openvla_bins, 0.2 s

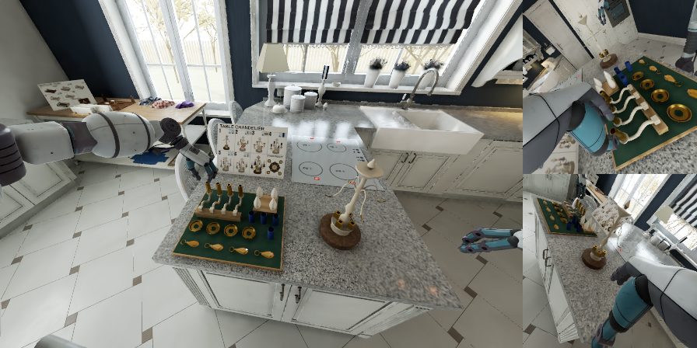R 592 237 423, 1 77 64, -46 -56 69, 119, tips 21 -14 152, 30 130 154, 6 130 154. L -273 17 824, 0 77 64, -99 -9 11, 34, tips 22 -31 153, 30 -85 154, 6 -85 154. Base. Head 13 40. Camera 696, 0 -77 -64

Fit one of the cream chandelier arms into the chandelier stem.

128 128 128 128 128 128 255 128 128 128 128 128 128 128 128 128 130 134 135 128 128 128 73 128 128 128 128 128 128 128 128 128 128 128 128 128 128
